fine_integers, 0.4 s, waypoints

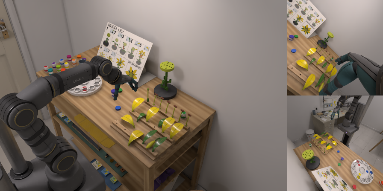R 404 55 319, 0 0 -100, 100 0 0, 81, tips 13 -10 103, 18 89 104, 3 90 105. Base. Camera -100 -646 1022, 50 58 -64, 76 -65 0
40438,5515,31856,22206,22203,1,8060,1258,-1033,10330,1784,8896,10429,337,8961,10529,0,0,0

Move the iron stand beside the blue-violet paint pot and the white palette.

40448,5595,31857,22212,22210,3,8060,1258,-1031,10331,1784,8896,10429,337,8961,10529,5116,9705,370
